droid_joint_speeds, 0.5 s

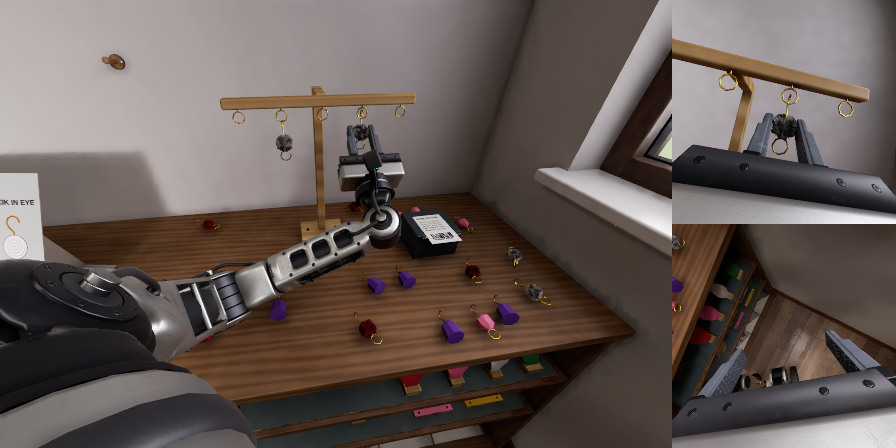R joints 74 69 -69 136 73 -90 -115, 376 -240 931, 34 0 -94, -1 -100 0, 110. L joints 30 34 -30 103 -71 -75 -106, 542 376 1092, 56 67 50, 77 -64 0, 31. Torso joints 357. Base. Head 41 35. Camera 106 58 1247, 61 54 -57, 66 -75 0

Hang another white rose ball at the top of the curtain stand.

[0.00, 0.00, 0.00, 0.00, 0.00, 0.00, 0.00, 0.00, -0.05, -0.01, -0.02, 0.01, -0.05, -0.03, 0.03, 0.74, 0.000, 0.000, 0.000, 0.000, 0.00, 0.00]
